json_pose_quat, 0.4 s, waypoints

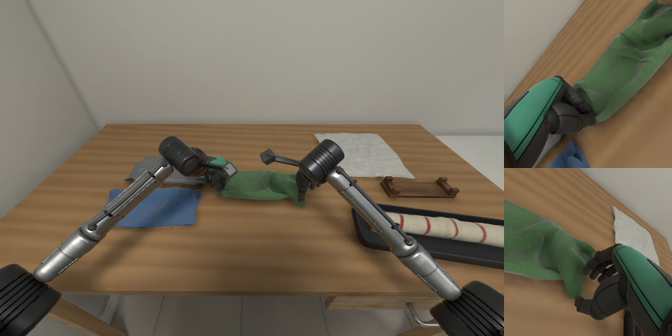R 520 -140 911, 0 -1 -100, 96 -28 0, 38, tips 14 20 124, 21 73 125, 4 73 125, -13 73 122, -28 75 109. L 547 95 898, 1 0 -100, -94 34 -1, 0, tips 13 -42 125, 19 -52 126, 4 -49 126, -13 -47 122, -28 -49 109. Base. Head 0 35. Camera 129 0 1336, 76 0 -65, 0 -100 0
{"right": {"position": [0.520, -0.140, 0.911], "rotation": [0.002, 0.799, 0.601, -0.002], "gripper": 0.038, "thumb": [0.014, 0.020, 0.124], "index": [0.021, 0.073, 0.125], "middle": [0.004, 0.073, 0.125], "ring": [-0.013, 0.073, 0.122], "little": [-0.028, 0.075, 0.109]}, "left": {"position": [0.547, 0.095, 0.898], "rotation": [0.004, -0.574, 0.819, -0.004], "gripper": 0.000, "thumb": [0.013, -0.042, 0.125], "index": [0.019, -0.052, 0.126], "middle": [0.004, -0.049, 0.126], "ring": [-0.013, -0.047, 0.122], "little": [-0.028, -0.049, 0.109]}, "base": [0.000, 0.000, 0.000], "head": [0.000, 0.618]}

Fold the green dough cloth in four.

{"right": {"position": [0.519, -0.138, 0.911], "rotation": [0.002, 0.841, 0.541, -0.001], "gripper": 0.039, "ring": [-0.013, 0.073, 0.121]}, "left": {"position": [0.548, 0.095, 0.898], "rotation": [0.004, -0.561, 0.828, -0.004], "thumb": [0.018, -0.071, 0.114], "index": [0.019, -0.035, 0.119], "middle": [0.005, -0.041, 0.122], "little": [-0.027, -0.049, 0.109]}, "head": [0.002, 0.618]}
